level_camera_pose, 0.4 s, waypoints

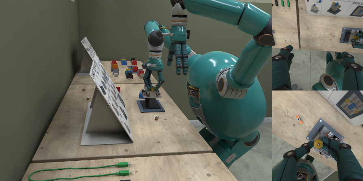R 94 322 1014, 0 100 1, -74 0 67, 19, tips 0 -18 146, 12 18 147, -12 18 148. L 151 169 798, 0 100 0, -14 0 99, 126, tips 0 75 145, 12 -74 147, -12 -74 147. Base. Camera 443, 1 32 95, 100 -3 0
R524580504500600501426500567019t500500500i500500500m500500500 L538542450500600500486500599126t500500500i500500500m500500500 B500500500

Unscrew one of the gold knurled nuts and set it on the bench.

R524581503500600501400500507001t500513495i500488495m500488495 L538542449500600500486500599126
